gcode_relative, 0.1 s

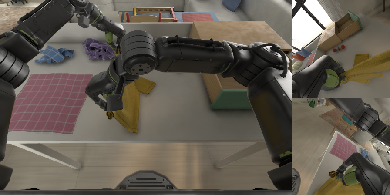R 325 121 1016, 0 0 -100, 20 98 0, 1, tips 15 36 125, 21 51 126, 8 52 126, -13 48 122, -28 49 109. L 610 119 1012, 0 0 -100, -24 97 0, 0, tips 16 -39 124, 22 -53 126, 2 -48 124, -12 -47 122, -28 -49 109. Base. Head 0 54. Camera 98 1 1374, 59 0 -81, 0 -100 0

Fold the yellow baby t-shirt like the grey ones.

T1 G91 G1 X0.4 Y7.0 Z9.8 A0.0 B0.0 C0.0 S0.0
T2 G91 G1 X0.8 Y7.3 Z10.1 A0.4 B-0.4 C0.5 S0.0
